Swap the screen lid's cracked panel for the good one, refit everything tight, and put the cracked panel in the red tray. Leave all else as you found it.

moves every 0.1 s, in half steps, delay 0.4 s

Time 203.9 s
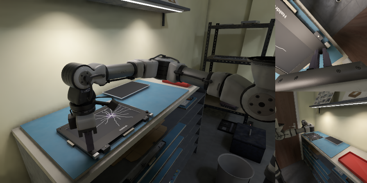C521 R459579350500600500525500403011e525533412

R466500626501624502500
R465500624501624502500
R466500623501624502500
R466500623500624500500
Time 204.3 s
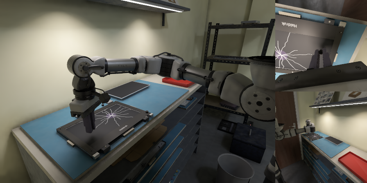C521 R453578375500600499445500416011e531531418

R466500623502624499500
R465502621502620499500
R470512608503608501500
R474524590501590502500
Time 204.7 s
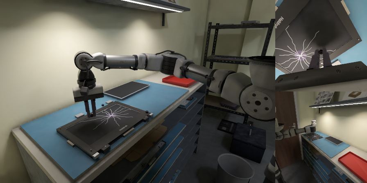C521 R447579397500600499403499477011e535530420

R485536555501556502500
R493542522500524500500
R497534504
R499522498
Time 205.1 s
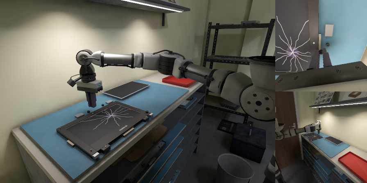C521 R440581421500600499417500556011e531531417

hold
hold
hold
R500500500500500500510
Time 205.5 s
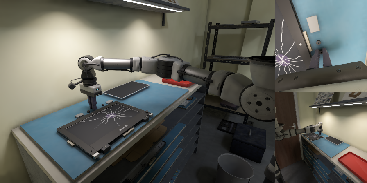C521 R440587422500600500420500560011e531534417

hold
hold
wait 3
R500488500
R500468500500502500500
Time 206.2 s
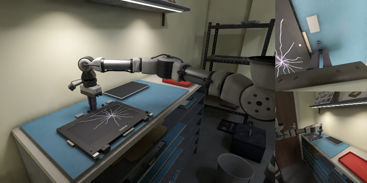C521 R440588422500600500420500560018e531534417

R516454496500522500500
R543456492500556500500
R568470488500588500500e567486547
R584486484500610500500
